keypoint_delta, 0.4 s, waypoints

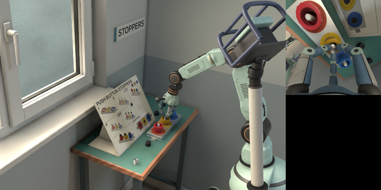R 179 919 1615, -16 98 9, 1 -9 100, 18, tips 0 -17 146, 15 8 146, -15 8 146. Base. Camera 997, 2 44 90, 100 -5 0

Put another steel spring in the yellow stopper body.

R500501500500500490500498511t500494500i505503500m495502500 B500500500
